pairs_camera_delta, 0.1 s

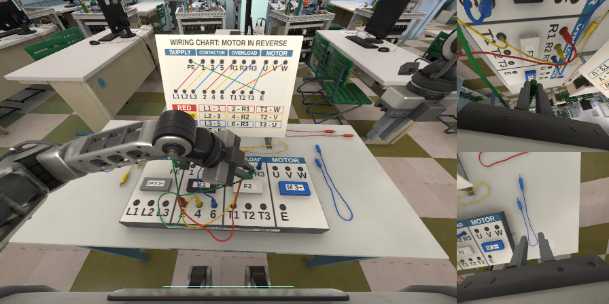R 398 -46 402, -1 64 77, 100 0 1, 21. L 50 50 388, 65 39 65, 19 -92 35, 12. Base. Head 0 50. Camera 494, 0 -64 -77

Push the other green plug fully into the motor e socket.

R: position x=+0 y=+0 z=+0 | L: position x=+51 y=+20 z=-15 rotation rx=-8.5 ry=+0.5 rz=-5.6 grip=-9 | head pan=-0.1 tilt=-0.1
